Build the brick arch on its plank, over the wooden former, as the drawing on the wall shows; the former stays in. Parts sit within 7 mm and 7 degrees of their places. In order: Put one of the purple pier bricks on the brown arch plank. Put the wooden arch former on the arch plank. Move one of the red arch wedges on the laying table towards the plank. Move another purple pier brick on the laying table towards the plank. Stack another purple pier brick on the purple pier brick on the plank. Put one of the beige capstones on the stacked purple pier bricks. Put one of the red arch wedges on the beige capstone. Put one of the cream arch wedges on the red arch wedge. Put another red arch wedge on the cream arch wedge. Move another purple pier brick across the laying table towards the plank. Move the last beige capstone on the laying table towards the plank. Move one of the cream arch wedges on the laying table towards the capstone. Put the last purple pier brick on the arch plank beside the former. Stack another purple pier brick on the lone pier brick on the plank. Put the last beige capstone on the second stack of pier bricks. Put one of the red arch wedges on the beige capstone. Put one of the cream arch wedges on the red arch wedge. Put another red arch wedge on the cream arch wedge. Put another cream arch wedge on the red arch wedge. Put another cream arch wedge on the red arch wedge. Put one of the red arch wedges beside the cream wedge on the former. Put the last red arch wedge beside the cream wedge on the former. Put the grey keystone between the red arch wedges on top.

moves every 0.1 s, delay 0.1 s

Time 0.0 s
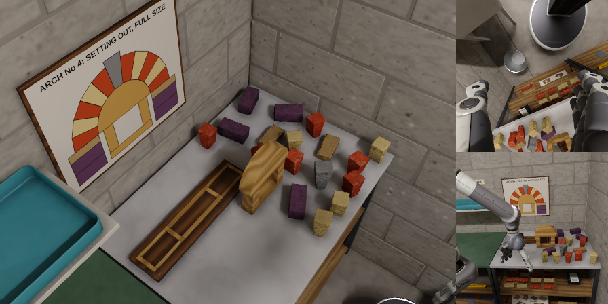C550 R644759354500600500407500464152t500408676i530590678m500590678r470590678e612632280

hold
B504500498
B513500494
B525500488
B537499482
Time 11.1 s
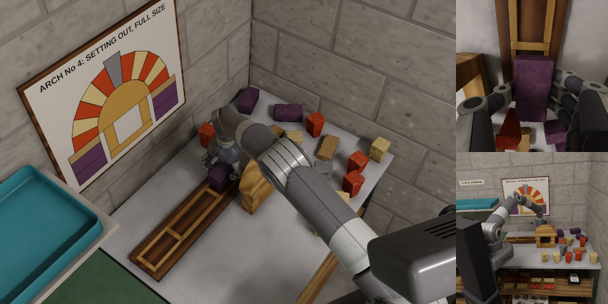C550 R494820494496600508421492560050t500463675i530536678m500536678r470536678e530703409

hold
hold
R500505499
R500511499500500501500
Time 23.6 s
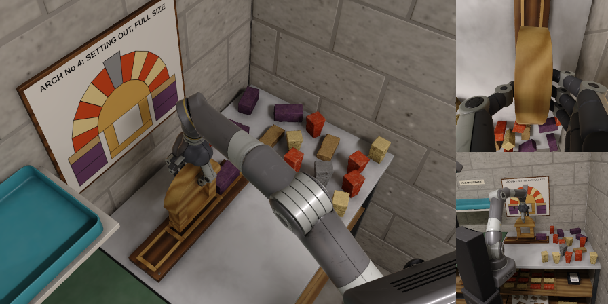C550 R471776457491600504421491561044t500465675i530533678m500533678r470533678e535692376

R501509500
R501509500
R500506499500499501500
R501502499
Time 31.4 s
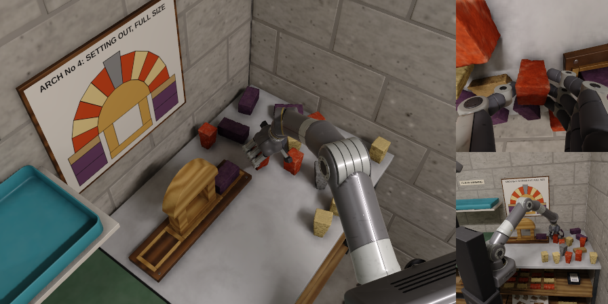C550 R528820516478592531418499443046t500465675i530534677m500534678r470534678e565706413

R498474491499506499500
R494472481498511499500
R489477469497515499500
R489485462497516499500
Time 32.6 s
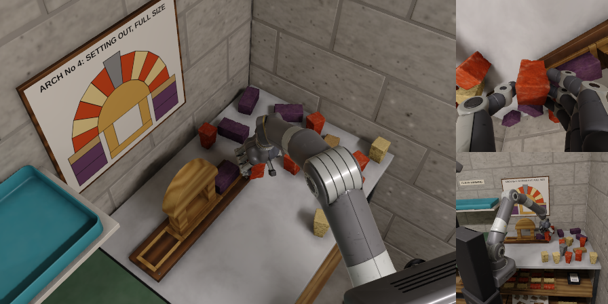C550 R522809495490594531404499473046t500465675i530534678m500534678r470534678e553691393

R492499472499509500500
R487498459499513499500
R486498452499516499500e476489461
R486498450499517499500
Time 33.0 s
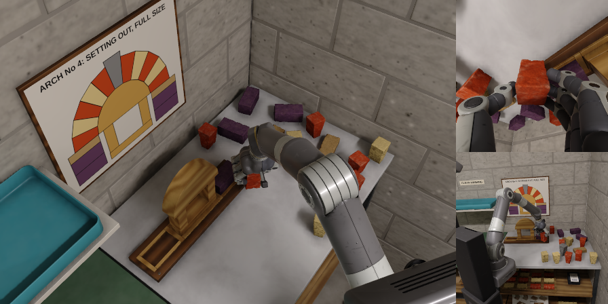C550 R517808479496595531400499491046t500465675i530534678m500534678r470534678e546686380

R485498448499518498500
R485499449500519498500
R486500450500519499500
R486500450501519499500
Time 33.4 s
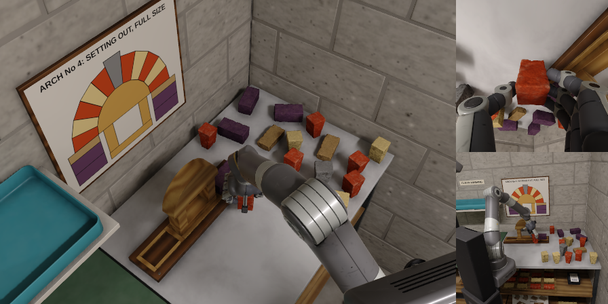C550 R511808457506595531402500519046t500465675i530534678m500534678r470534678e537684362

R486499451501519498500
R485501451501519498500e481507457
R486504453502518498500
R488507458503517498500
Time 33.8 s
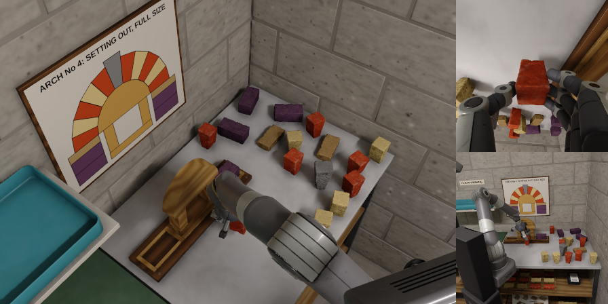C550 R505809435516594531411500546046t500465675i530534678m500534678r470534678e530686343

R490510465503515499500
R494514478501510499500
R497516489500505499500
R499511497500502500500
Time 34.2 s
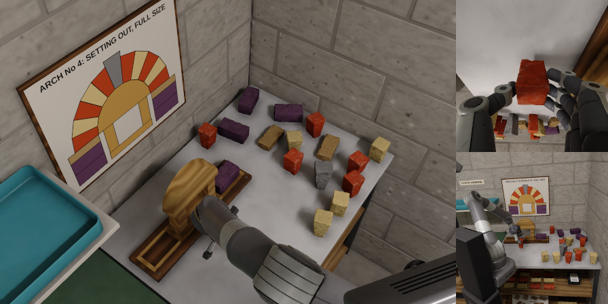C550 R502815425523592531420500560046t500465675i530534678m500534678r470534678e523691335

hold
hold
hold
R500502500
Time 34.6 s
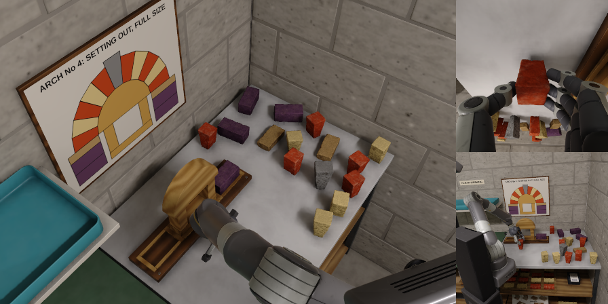C550 R501817425523592531420500560046t500465675i530534678m500534678r470534678e523692335

R500506500
R500508500
R501508500
R501506500
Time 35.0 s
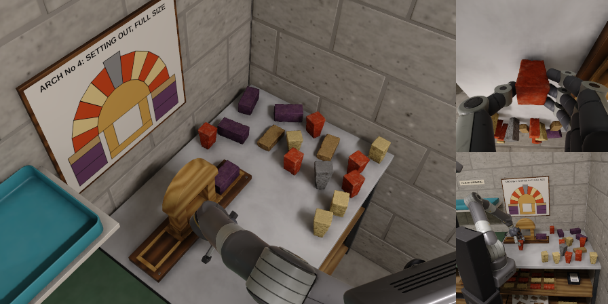C550 R502820425523592531420500560046t500465675i530534678m500534678r470534678e521693336

R500505500t500516496i500491498m500491498r500491498
Rt500505499i500497499m500497499r500497499
R500501499t500499500i500501500m500501500r500501500
R500500499t500498500i500502500m500502500r500502500
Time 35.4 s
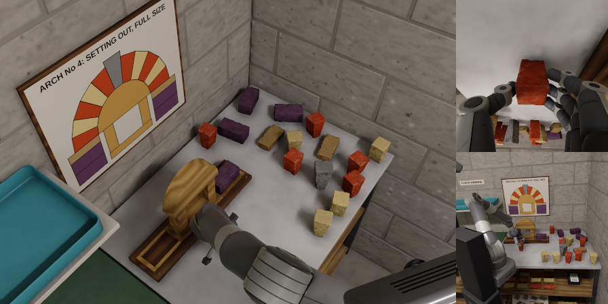C550 R502822425523592531420500560049t500463675i530535678m500536678r470535678e520694336

Rt500497500i500503500m500503500r500503500
Rt500496500i500504500m500504500r500504500
Rt500492500i500507500m500507500r500507500
Rt500494500i500506500
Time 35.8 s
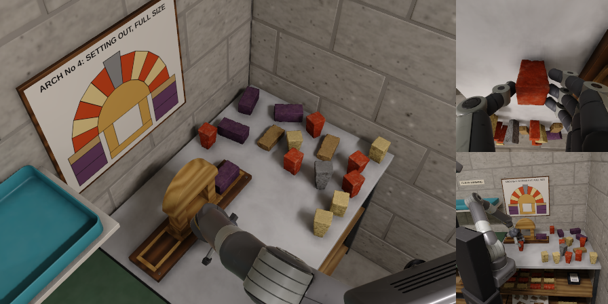C550 R501822425523593531420500560057t500459675i530539678m500540678r470539678e521694336

hold
hold
R500494500
R500486499
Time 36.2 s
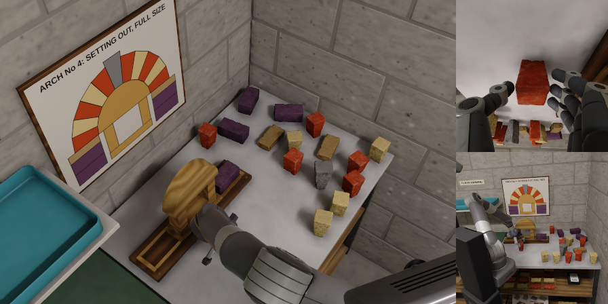C550 R501821425523592531420500560064t500455675i530543678m500543678r470543678e521694336

R500476500501501501500
R500468502501502503500t500498500i500502500m500502500r500502500e516485492
R502470512502505507500t500496500i500504500m500503500r500504500
R505477525504509512500
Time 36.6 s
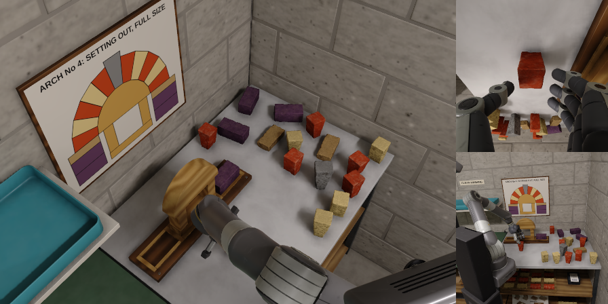C550 R501808426518593532423494563067t500454675i530544678m500544678r470544678e528687334

R508486535504511515500
R510491540504511515500
R510495543504510515500
R510497544503510516500
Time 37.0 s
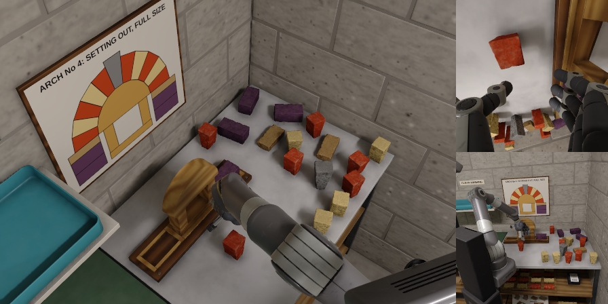C550 R505804444503593536438474574071t500452675i530546678m500546678r470546678e534683344

R510498545503510516500
R509499545502510515500e514498536
R507500544501510515500e510502534
R507501543501509515500e510503534
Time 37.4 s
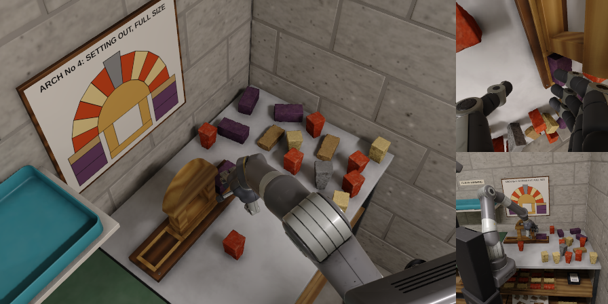C550 R509804463488591539458460582071t500452675i530547678m500546678r470546678e539682360

R506501544502509515500e514503537
R504502543501509515500e518504539
R502502543500508516500e520507540
R501502546500508516500e521510541
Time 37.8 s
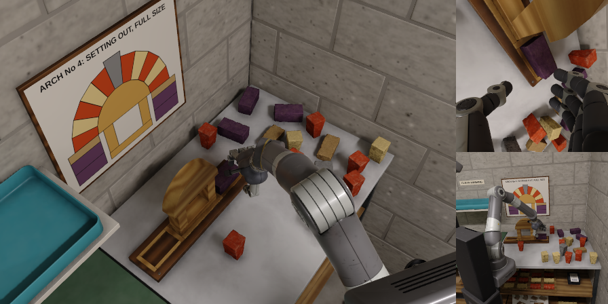C550 R510804483473587542480452586071t500452675i530547678m500546678r470546678e545685376

R501503548500509517500e520513543
R501505548500509518500
R500506548499509518500
R500506549499508518500
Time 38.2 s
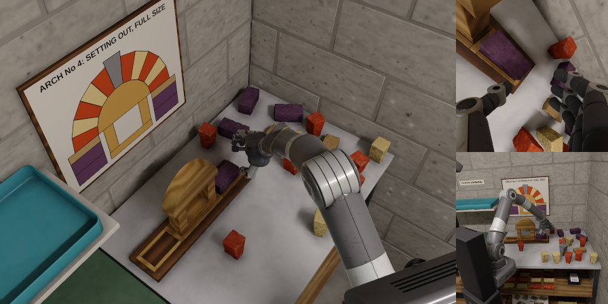C550 R511806504459579546505452587071t500452675i530547678m500546678r470546678e553692394

R499507548499508518500
R499508548499508518500
R499509548498507518500
R498511548498507518500
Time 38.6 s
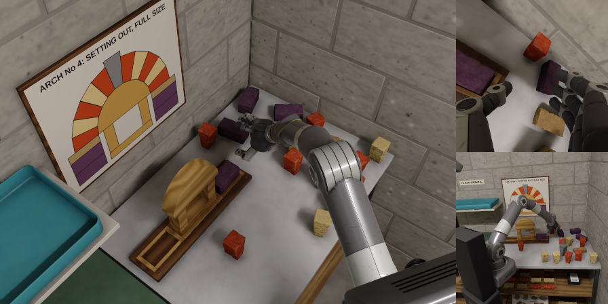C550 R511809526446568549527459587071t500452675i530547678m500546678r470546678e559706411

R498512547498507519500
R497514544498506518500
R497515540498505516500
R495515532498504514500
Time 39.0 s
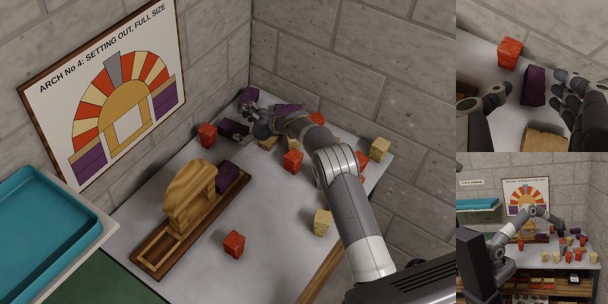C550 R510815545435555552544472585071t500452675i530547678m500546678r470546678e565727424

R495513523499503510500
R497508511500502506500
hold
hold
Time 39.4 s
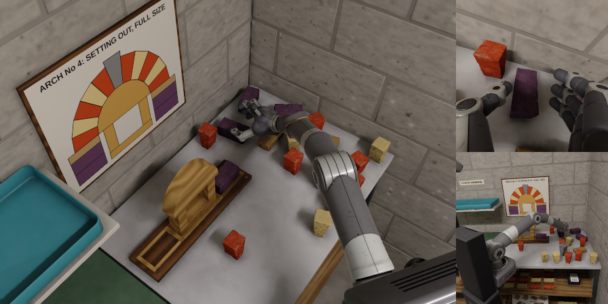C550 R509818552431549553549477584071t500452675i530547678m500546678r470546678e567737428

R499500500
R498503501
R495511502
R492520504
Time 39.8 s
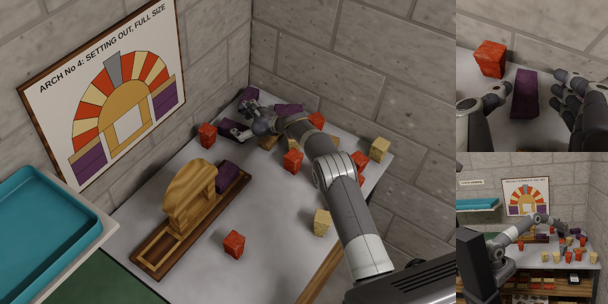C550 R507821552431549554549477584071t500452675i530547678m500546678r470546678e567739429

R490525505
R490524504t500505500i500495500m500495500r500495500
R492518503t500512500i500488500m500488500r500488500
R495511502i500488500m500488500
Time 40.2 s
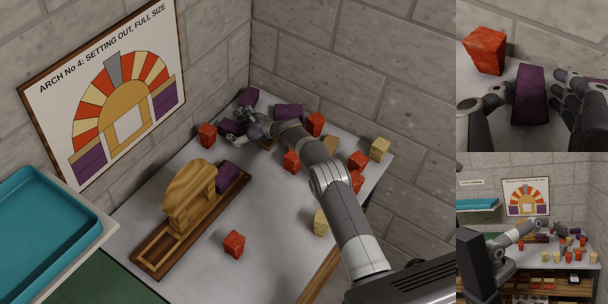C550 R504830554431549553549477584062t500456675i530542678m500541678r470542678e566750431

R498505501t500512500i500488500m500488500r500488500
Rt500500501i500498500m500499500r500498500
Rt500508499i500499500m500495499r500499500
Rt500516496i500496499m500491498r500496499
R499500500t500523494i500492498m500488497r500492498
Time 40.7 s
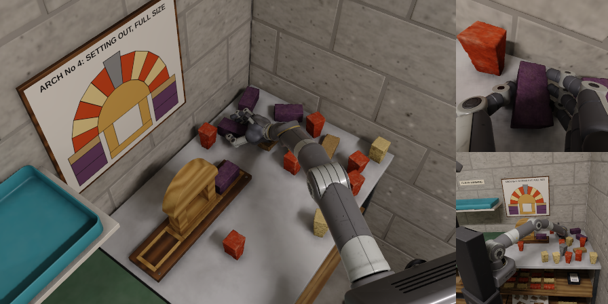C550 R503831554431549554549477584053t500460676i530533678m500537678r470534678e565752431

R500493501t500521494m500487497e495495497
R501484501500500499500t500522494i500493499m500482497r500489498
R503474497499497497500t500522494i500495499m500481496
R507469492499493496500
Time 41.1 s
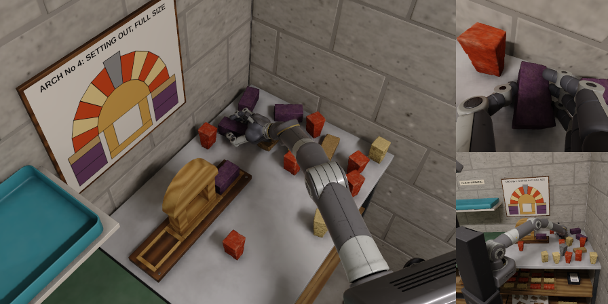C550 R504826554432551552547477585052t500464675i530524676m500539679r470533678e564747430

R512471485499490494500r500488497
R515476481498489493500
R513479479498489494500
R510486482498491495500
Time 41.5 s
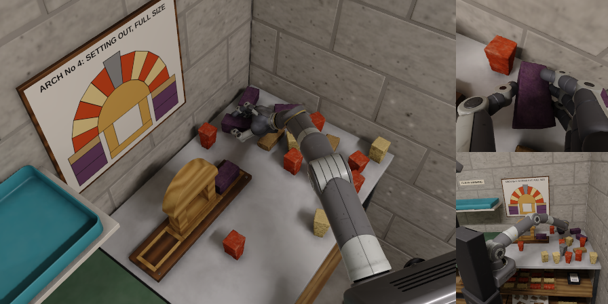C550 R509816546430558540532475592052t500464675i530522675m500539679r470533678e565736428

R505493490499494498500
R501497496
hold
hold
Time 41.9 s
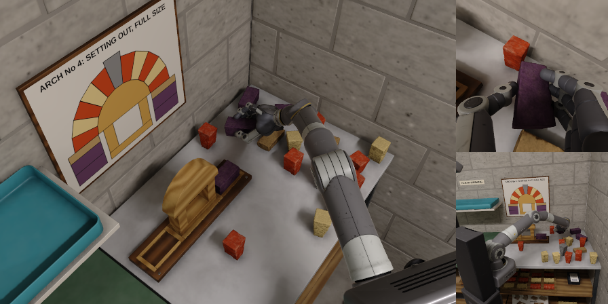C550 R510815543429560536527476593052t500464675i530522675m500539679r470533678e566735427

hold
R502497498500500499500
R504492488499496498500
R506487475499491497500
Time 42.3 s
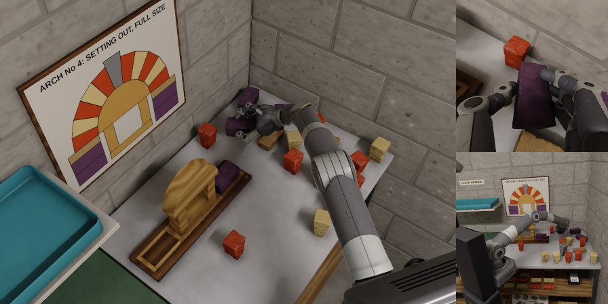C550 R511814541429561534524476594052t500464675i530522675m500539679r470533678e566733427

R508484465498487496500
R509482460497484495500
R510482459497482496500
R510484458497481497500
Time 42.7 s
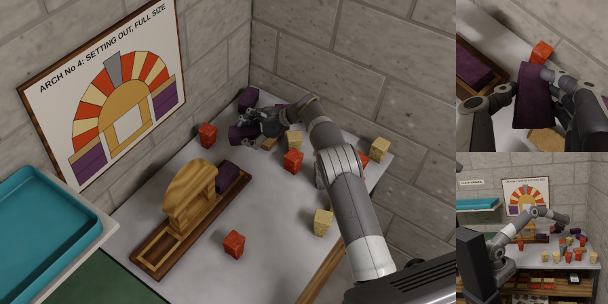C550 R514807524427567516501477597052t500464675i530522675m500539679r470533678e568721423

R510487458497480498500e504487495
R509489457497480499500
R508493456497480500500
R508497456497480501500
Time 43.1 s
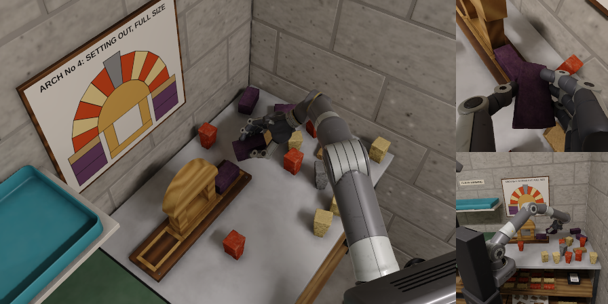C550 R519803503427568490469481593052t500464675i530522675m500539679r470533678e570715420

R507503456497480502500
R507508456496480503500
R507513456496481505500
R507517456496481506500
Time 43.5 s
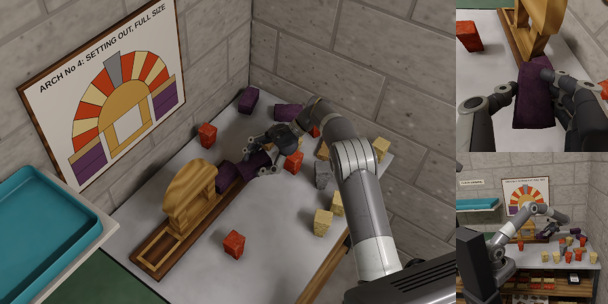C550 R522808483430563467445482582052t500464675i530522675m500539679r470533678e574714420

R507520456496481506500
R506522458496482507500e504514508
R506524462496484508500
R505525467496486507500
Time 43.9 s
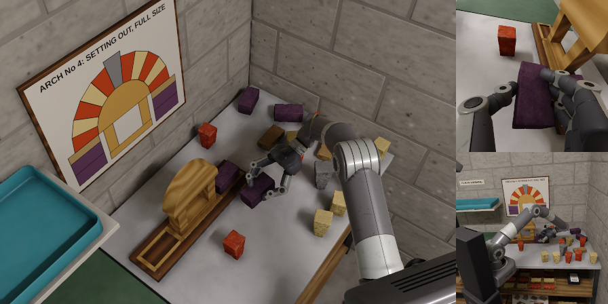C550 R524818465434554447428479567052t500464675i530522675m500539679r470533678e577719424

R503524478497490505500
R501521489498494503500
R501512496
R501503499
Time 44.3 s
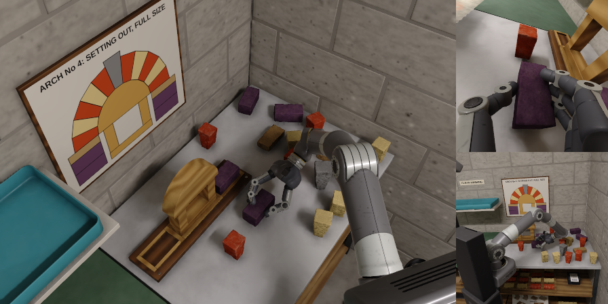C550 R525826461437550441424477561052t500464675i530522675m500539679r470533678e578727427

hold
hold
R500503500
R500507499500500501500
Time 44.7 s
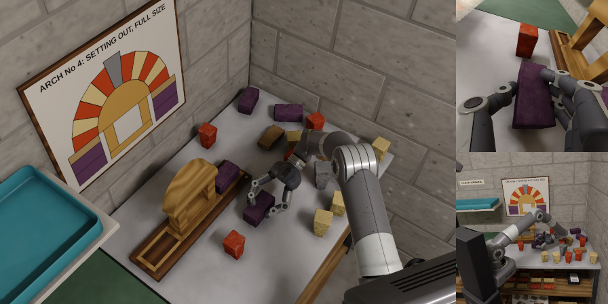C550 R525827461437550441424477561052t500464675i530522675m500539679r470533678e578727427

R500509499
R501508500
R501506500
R500505500t500516496m500485497r500491498
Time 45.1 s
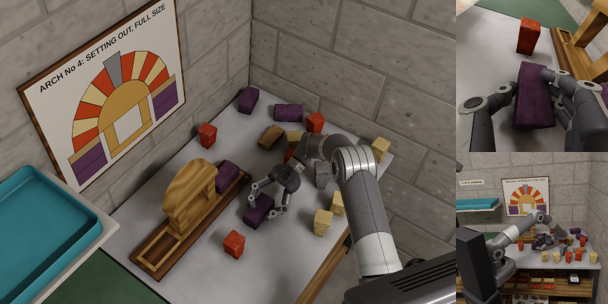C550 R525830461437549441425477561052t500464675i530522675m500539679r470533678e578730428

R500503500t500505499m500495499r500497499
Rt500499500i500501500m500501500r500501500
Rt500498500i500502500m500502500r500502500
Rt500497500i500504500m500503500r500503500
Rt500496500i500505500m500503500r500504500
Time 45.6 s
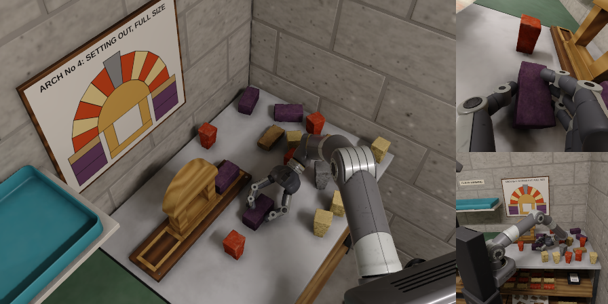C550 R525831461436549441425477561057t500461676i530524675m500542679r470536678e578731429

Rt500489500i500519502m500510500r500511500
Rt500491500i500519502m500508500r500509500
Ri500515502m500503499
Ri500507501m500498499
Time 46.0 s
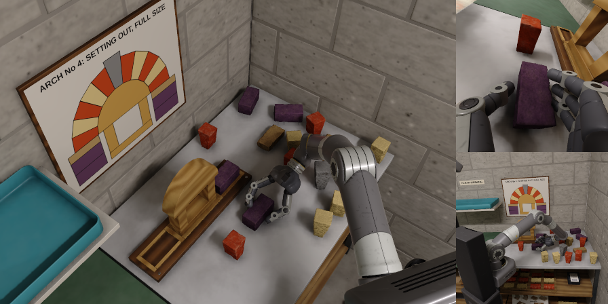C550 R525831461436549441425477561073t500453676i530543678m500549678r470545678e578731429

R501497500
R502490502i500502500
R502483503501500498500
R501480502504501495500
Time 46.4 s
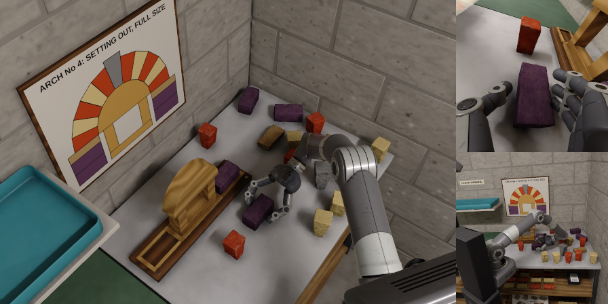C550 R526828461437550441425477561072t500452676i530546678m500547678r470546678e578728428

R499480500507501492500
R498481500509501489500e480464479
R498485500510501487500
R497489500511502486500
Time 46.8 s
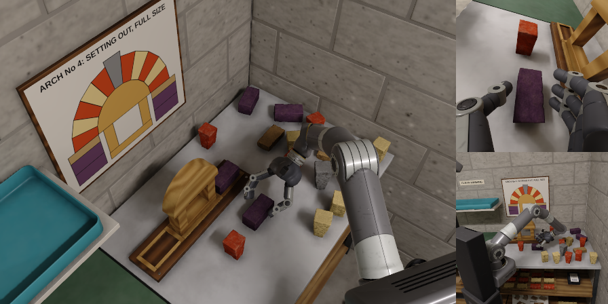C550 R525820462445567450422481560072t500452676i530546678m500547678r470546678e571712419

R499494499511502486500
R499497499511502487500
R499499499512502487500
R499500499512502487500
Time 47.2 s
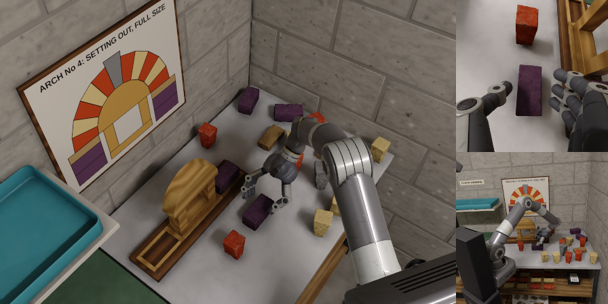C550 R525818462457582463422486561072t500452676i530546678m500547678r470546678e563700408

R498501498511502487500
R498501499511502488500
R498501499509502490500t500501500i500499500m500498500r500499500
R499502499507502492500
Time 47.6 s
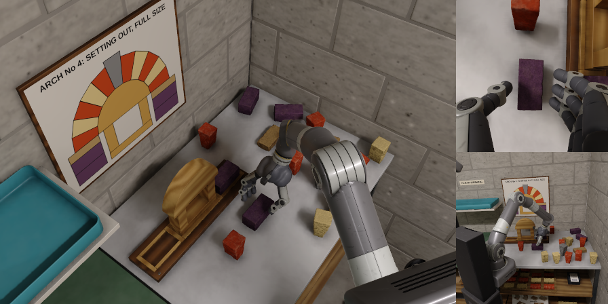C550 R525819462472594479422491561072t500452676i530546678m500547678r470546678e556694398

R500502500505501495500m500499500
hold
R500500500
hold
